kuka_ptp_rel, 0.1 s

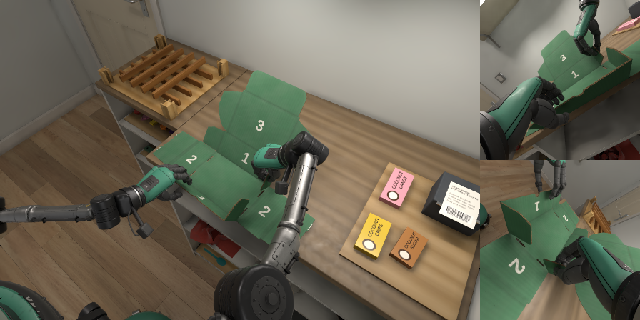R joints 76 14 -57 36 93 -77 -85, 640 -97 932, 15 1 -99, -8 100 0, 0, tips 15 39 124, 21 53 125, 4 52 124, -13 51 121, -27 51 109. L joints 23 41 -50 126 -18 -63 64, 487 87 922, 51 -5 -86, -85 9 -52, 27, tips 16 -25 125, 21 -69 125, 4 -66 126, -12 -69 122, -28 -73 109. Torso joints 291. Base. Camera 220 -337 1610, 49 39 -78, 57 -82 -5

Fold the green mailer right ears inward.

R: PTP_REL {A1 -0.04, A2 0.08, A3 0.00, A4 0.17, A5 -0.01, A6 0.01, A7 0.08}
L: PTP_REL {A1 -0.17, A2 -0.07, A3 -0.06, A4 -0.31, A5 -0.33, A6 0.30, A7 0.21}
L: GRIP(16.9)
L: SET_thumb({thumb_x 0.0, thumb_y -2.4, thumb_z 0.0})
L: SET_index({index_x 0.0, index_y 1.6, index_z 0.0})
L: SET_middle({middle_x 0.0, middle_y 1.9, middle_z 0.0})
L: SET_ring({ring_x 0.0, ring_y 1.6, ring_z 0.0})
L: SET_little({little_x 0.0, little_y 2.3, little_z 0.0})
